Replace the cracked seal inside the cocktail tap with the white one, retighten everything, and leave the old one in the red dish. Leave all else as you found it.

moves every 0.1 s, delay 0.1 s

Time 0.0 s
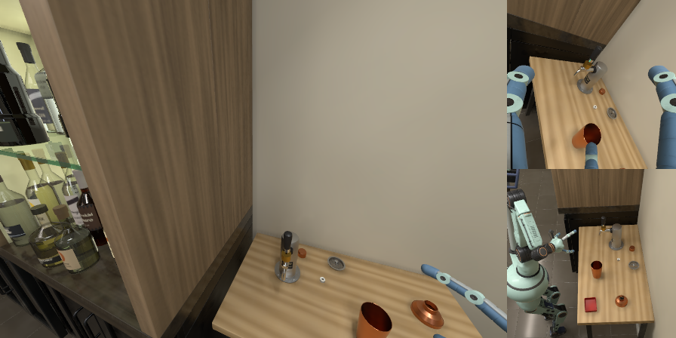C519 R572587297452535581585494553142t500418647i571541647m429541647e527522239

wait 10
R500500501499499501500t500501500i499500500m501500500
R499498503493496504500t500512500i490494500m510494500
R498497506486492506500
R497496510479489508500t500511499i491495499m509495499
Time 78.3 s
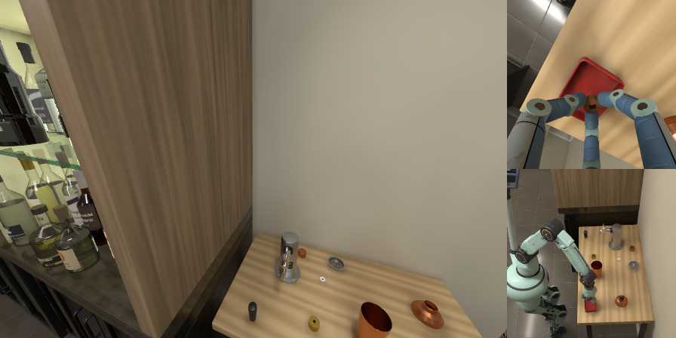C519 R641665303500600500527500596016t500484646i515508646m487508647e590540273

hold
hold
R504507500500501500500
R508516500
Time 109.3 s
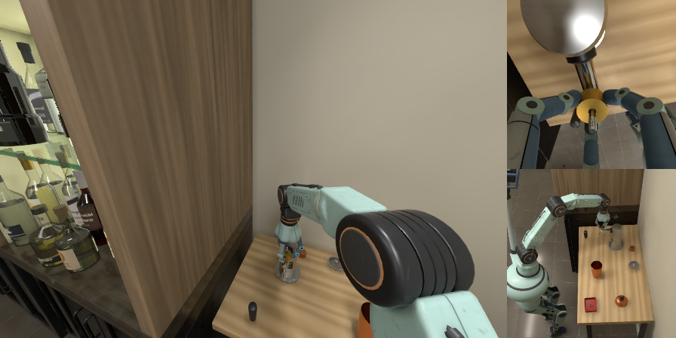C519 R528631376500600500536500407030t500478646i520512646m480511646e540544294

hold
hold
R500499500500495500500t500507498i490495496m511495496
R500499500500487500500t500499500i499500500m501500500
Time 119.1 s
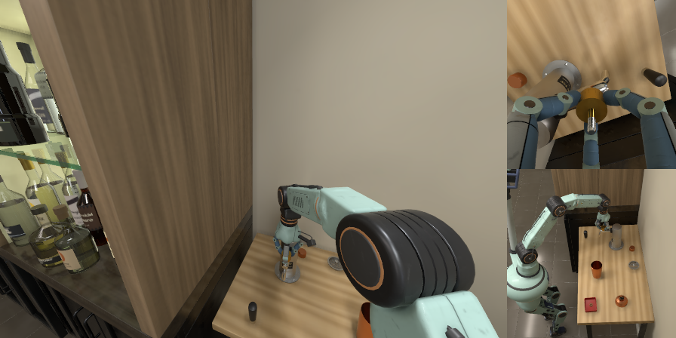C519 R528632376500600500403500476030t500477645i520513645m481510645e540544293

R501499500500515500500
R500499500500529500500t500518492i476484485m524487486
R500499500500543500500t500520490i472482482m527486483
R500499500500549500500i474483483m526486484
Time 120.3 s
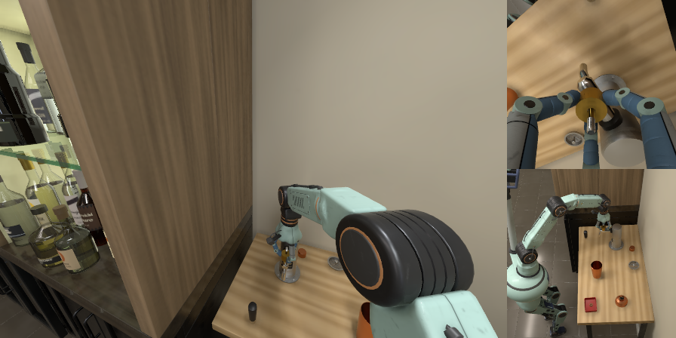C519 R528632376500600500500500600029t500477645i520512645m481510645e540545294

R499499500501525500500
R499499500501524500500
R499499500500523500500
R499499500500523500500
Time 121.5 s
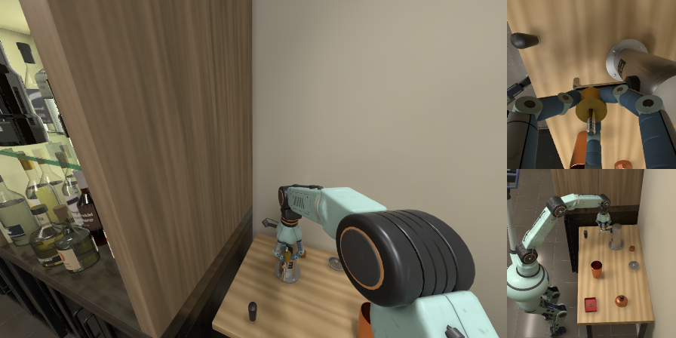C519 R528632375500600499589500546028t500477645i522506645m485515645e540545294

R499499501501524500500i465489477m526477478
R499499501500524500500i464490477m525475478
R500499502500523499500
R500499501500518499500i463492477m523472478
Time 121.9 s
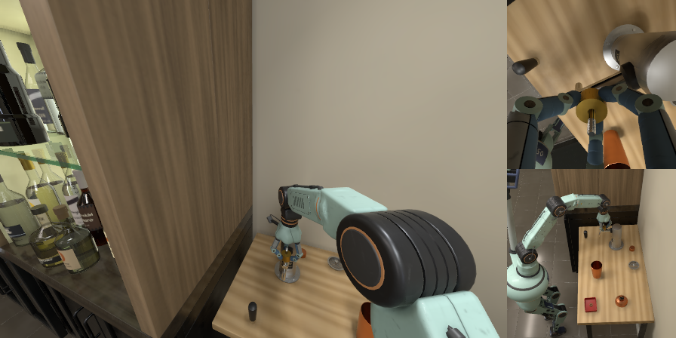C519 R528632375500600500599500513028t500478644i522505645m486516645e540544294

R500498501500512500500i463494477m523471478
R500500500500495500500i462495477m522470478
Ri462496477m521469478
R500500500500498500500
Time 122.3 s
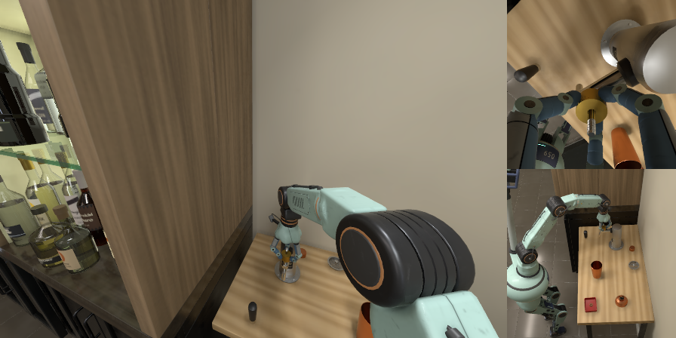C519 R528632375500600500599500513028t500478644i521506645m485515645e540544293

Rt501524487i462496477m522469477
hold
R500500500500503500500i462497478m522468477
R500500500500507500500
R500500500500509500500t501524487i462498477m522466476
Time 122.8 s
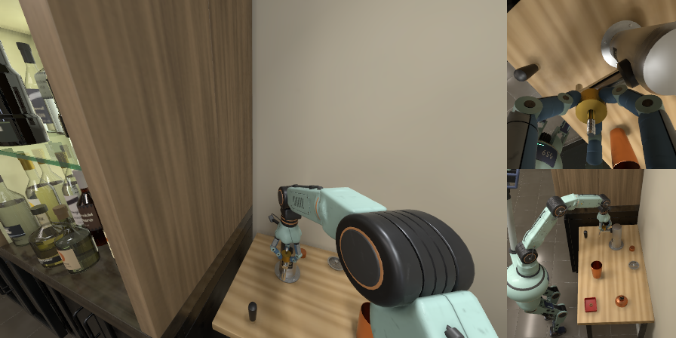C519 R528632375500600500600500509028t500478644i521507645m484515645e540545294

R500500500500510500500
R500500500500510499500t501524487i461499477m521465475
R500500500500509499500t501524487m521466476
R500500500500506500500
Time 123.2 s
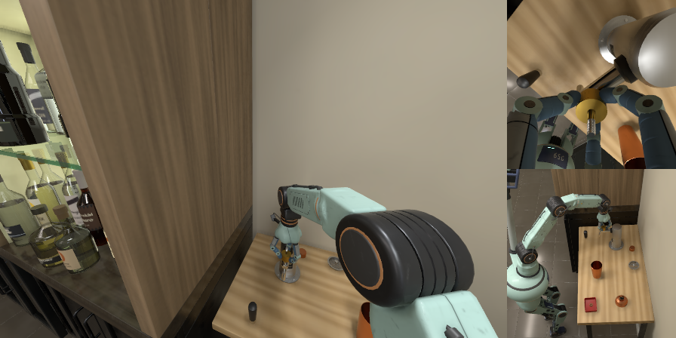C519 R528632375501600500600499498028t500477644i521508645m483513645e540545294

R500500500500504500500t501524487i461499477
hold
Rt501524487i461500477m521466476
R500500500500500500500t501524487
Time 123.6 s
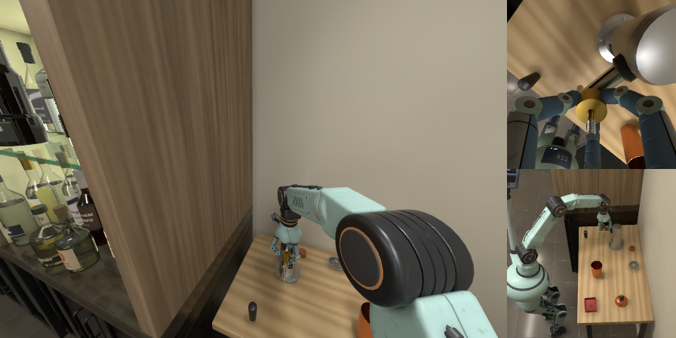C519 R528632375500600500600499497028t500477645i520510645m482512645e540545294

Rt501524487
Rt501524487
Rt501524487
Rt501524487
Rt501517492i471493484m522478483
Rt500505498i491499497m506493497
Rt500499500i501501500m499500500
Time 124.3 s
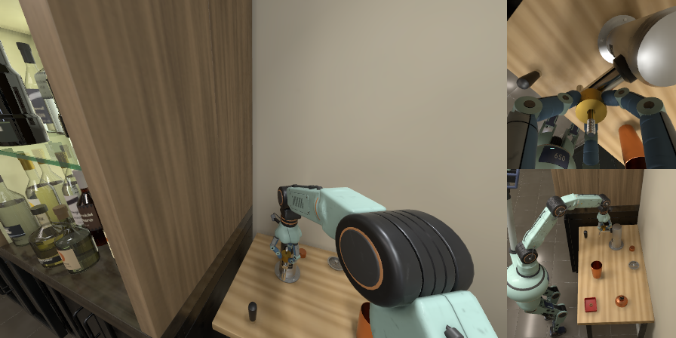C519 R528632375500600500600500499029t500477645i520511645m481511645e540545294

Rt500497500i502502500m497501500
Rt500497500i501503500m497501500
hold
Ri500501500m499500500
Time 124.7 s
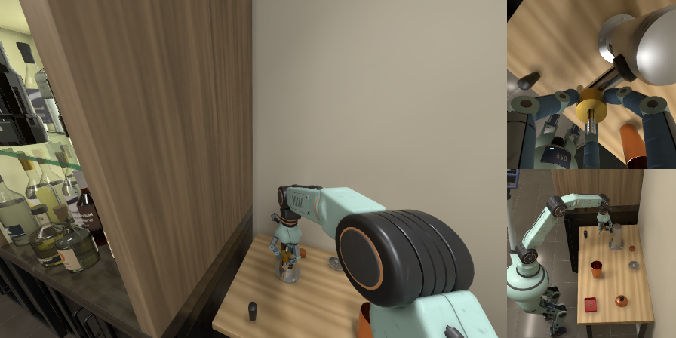C519 R528632375500600500600500497036t500473645i522513645m478513646e540545294

Rt500501500
R500499500500499500500t500498500i504502500m495502500
R500493500500494500500t500496501i505502501m495503501
R500486500500489501500t500495501i505502501m495503501
R500479500500483501500t500496501i504502501
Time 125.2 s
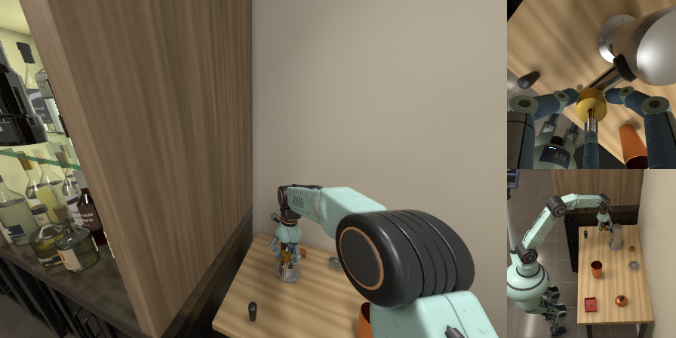C519 R528630375500600500600500503043t500471645i525515646m474515646e540544293

R500474500500477500500t500497501
R500473500500470500500m499501500
R500474500502466500500
R498478499507464500500
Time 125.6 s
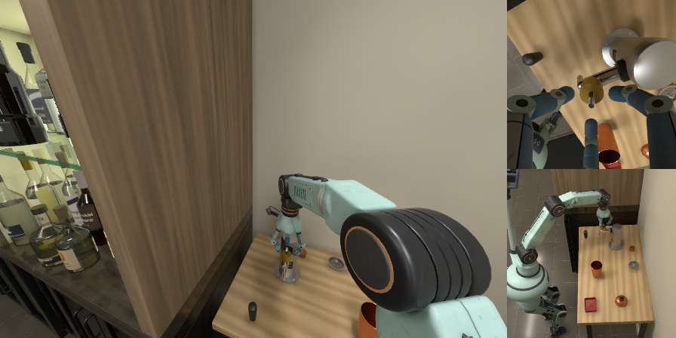C519 R528619375500600500592500540049t500467646i528516646m472516646e541541290

R495483496512461499500
R491490491520461497500
R488495488525461496500
R484499485526463494500
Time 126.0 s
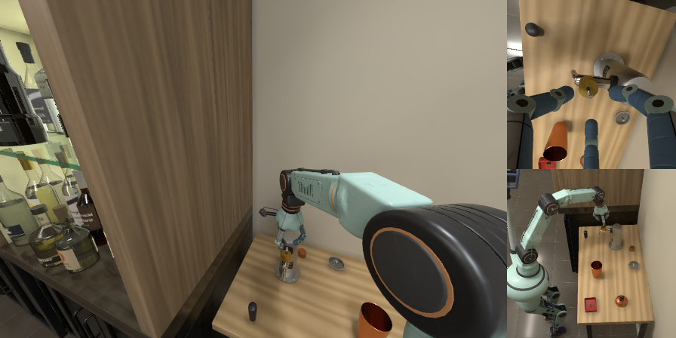C519 R525613374498597523555482582049t500467647i528516646m472516646e542530274

R480505484525463492500
R478510483522464489500
R478514483517466487500
R477516483512466485500
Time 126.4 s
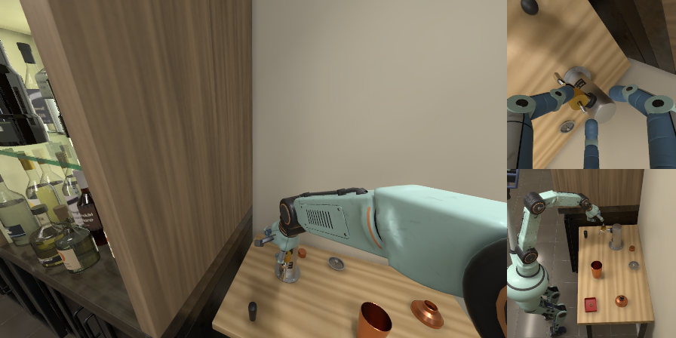C519 R516616368490585552501448585049t500467647i528516646m472516646e543524259

R479518484507467483500
R480520485504467482500
R480522486501466481500
R482523487500466481500
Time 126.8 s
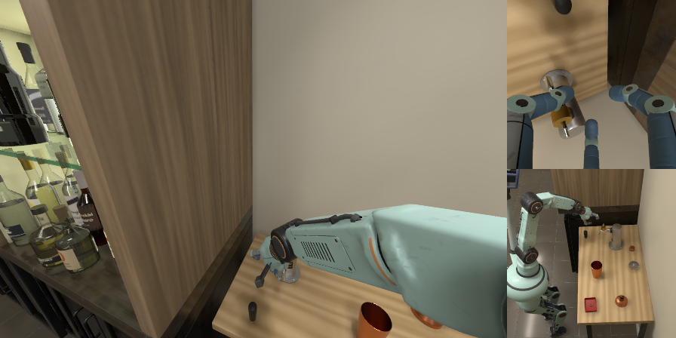C519 R507624361485583554447447566049t500467647i528516646m472516646e542524260

R483525487499466481500
R485526488499466481500
R486526489499465482500
R488528490498464482500
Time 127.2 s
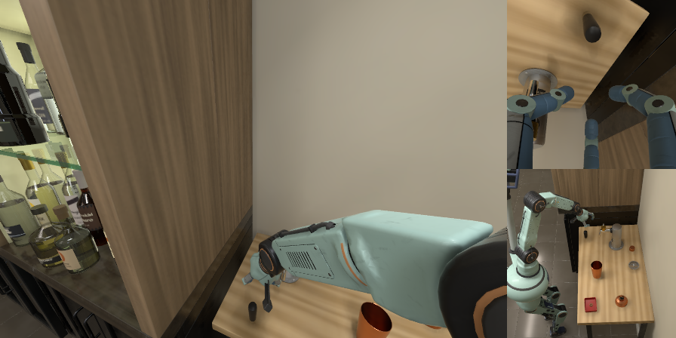C519 R500635355484588545409469528049t500467647i528516646m472516646e538527266

R490528492497465483500
R492526495494464483500
R494524497490464483500
R496521499486467485500
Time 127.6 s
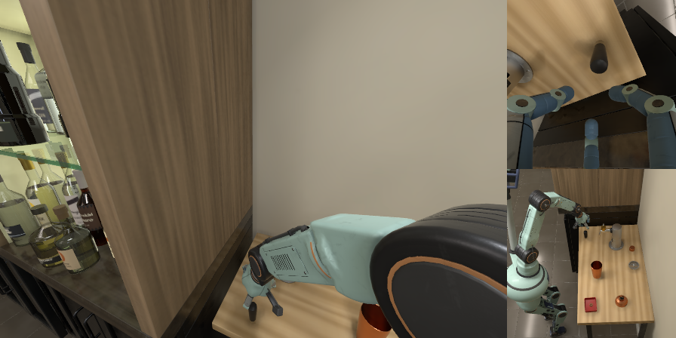C519 R496647352488595530403495477049t500467647i528516646m472516646e532532276

R497517500483472487500
R498513501484479490500
R499509501487485493500
R500505501493492497500
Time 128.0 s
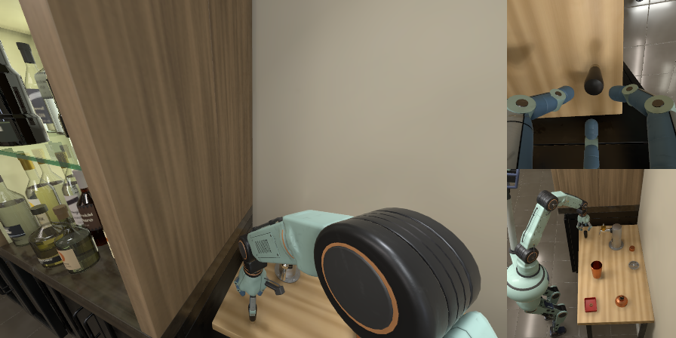C519 R495654351498600504418501442049t500467647i528516646m472516646e527541287

hold
hold
hold
R501513499t500501500i499499500m501499500
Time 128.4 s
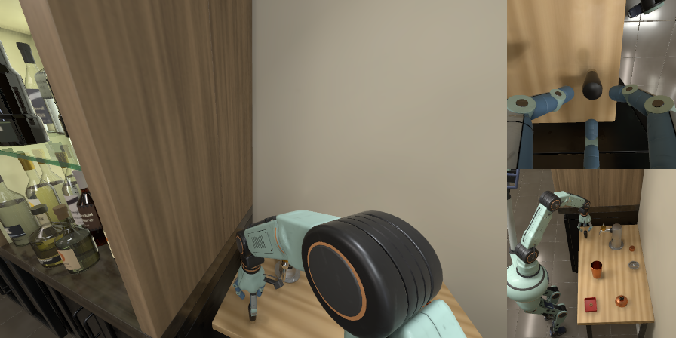C519 R495655351500600500421500439049t500467647i528516646m472516646e526542288

R502526498t500505499i494496498m507496498
R502535499t500501500i499500500m501500500
R501537500t500507499i492496498m508496498
R501533500t500499501i502501501m498501501
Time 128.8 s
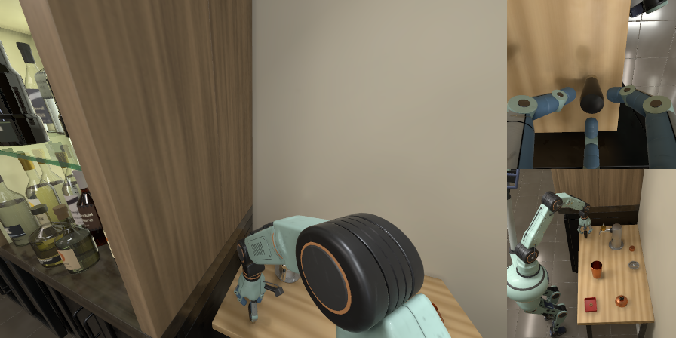C519 R496666351500600500421500439043t500470646i525515646m475515646e524548293

R500523500i502501501
R500513499
hold
hold
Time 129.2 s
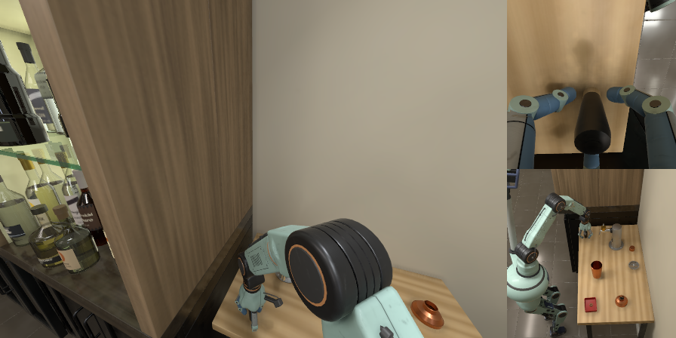C519 R496675351500600500421500439045t500470647i526515647m474515646e523551296

Rt500506500i496498500m504498500
hold
Rt500506500i496497500
Rt500506500i496497500m504498500
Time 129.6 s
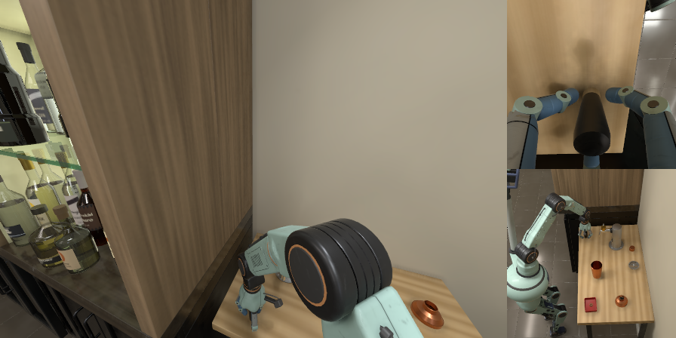C519 R496675351500600500421500439036t500475647i523514647m477513646e523551296

Rt500506500i496497500m504498500
Rt500506500i496498500m504498500
Rt500506500i495498500m504498500
Rt500506499i495498500m504497500
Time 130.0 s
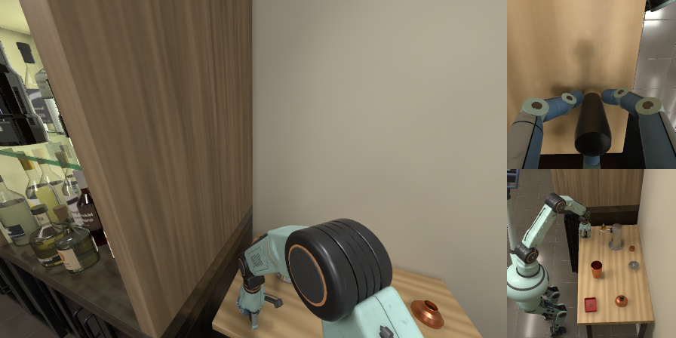C519 R496675351500600500421500439025t500482647i519511647m481511647e523551296

Ri495497500m504497500
Rt500502499i499499499m501499499
Rt500508497i491494496m508495496
Rt500514493i484490490m516491491
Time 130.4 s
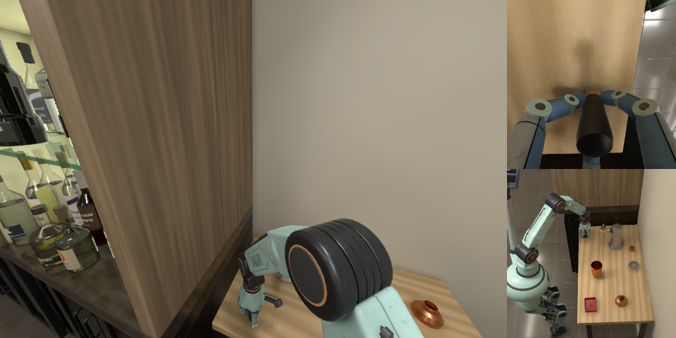C519 R496675351500600500421500439022t500484647i517511647m482510647e523551296

Rt500518491i479487487m520489488
hold
Rt500516492
hold
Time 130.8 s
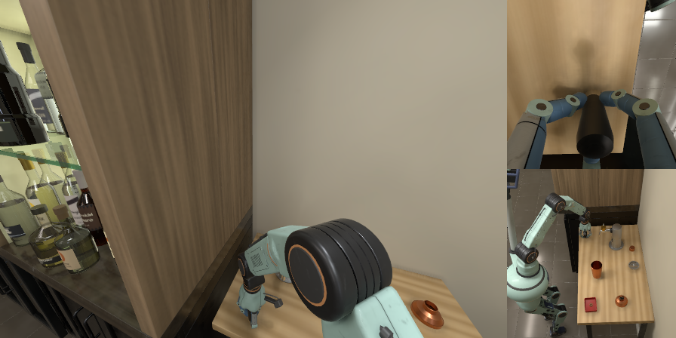C519 R496675351500600500421500439019t500485646i516510646m483510646e523551296

hold
R500492500
R500483500
R500477500
R500472500501500500500
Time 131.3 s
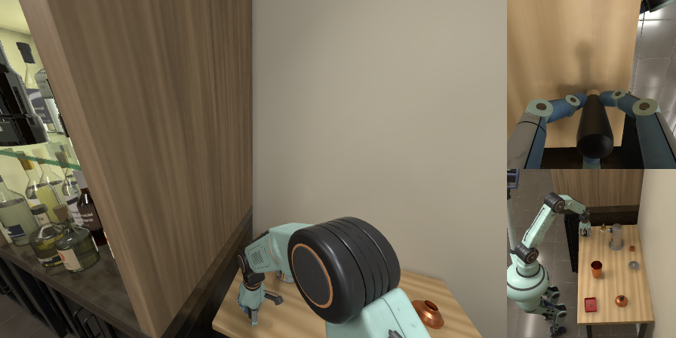C519 R496669351500600500421500439019t500485646i516510646m483510646e524548293

R502463501505497502500
R504454502511493504500
R509447505518490505500
R513444508524487505500
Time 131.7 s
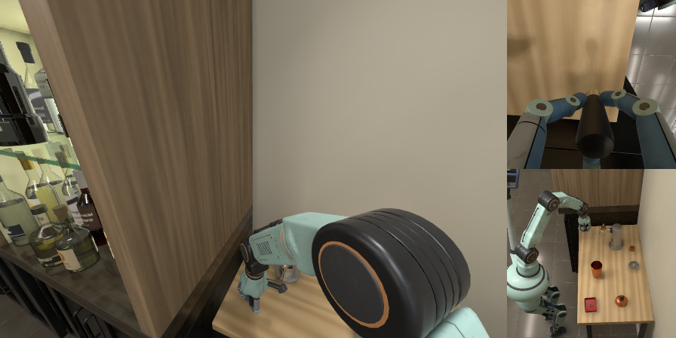C519 R497650352494598516427507432019t500485646i516510646m483510646e531535280

R518444512524483503500
R522447515521481498500
R525450520514481493500
R529452524506482489500
